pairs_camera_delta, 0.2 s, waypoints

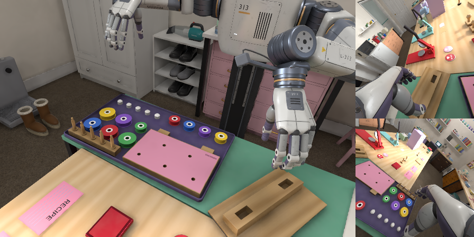R -149 -247 732, -6 79 60, -43 53 -73, 96, tips 15 -12 123, 21 106 124, 4 106 125, -13 107 122, -28 104 102. L 210 68 518, -6 79 61, -1 -61 79, 71, tips 15 -4 125, 21 -90 126, 4 -91 125, -12 -90 122, -28 -92 108. Base. Camera 535, 6 -79 -60

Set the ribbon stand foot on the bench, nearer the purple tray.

R: position x=+0 y=+0 z=+0 | L: position x=-9 y=+25 z=-2 rotation rx=+0.5 ry=-7.5 rz=-5.7 grip=-24 thumb thumb_x=+1 thumb_y=-25 thumb_z=-2 index index_x=+0 index_y=+11 index_z=+0 middle middle_x=+0 middle_y=+6 middle_z=-1 ring ring_x=+0 ring_y=+0 ring_z=+0 little little_x=+0 little_y=+0 little_z=+0 | base forward=+0 left=+0 turn_left=+0.0
